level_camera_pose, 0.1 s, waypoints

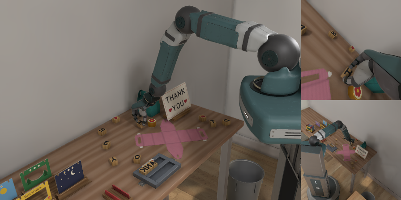R -75 769 1301, 3 100 3, -74 0 67, 16, tips 15 24 124, 15 68 125, 6 43 69. Base. Camera 811, -1 45 89, 100 3 0
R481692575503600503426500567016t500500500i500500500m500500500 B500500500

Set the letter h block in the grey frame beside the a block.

R485683559503600503426500568002t500504499i501497500
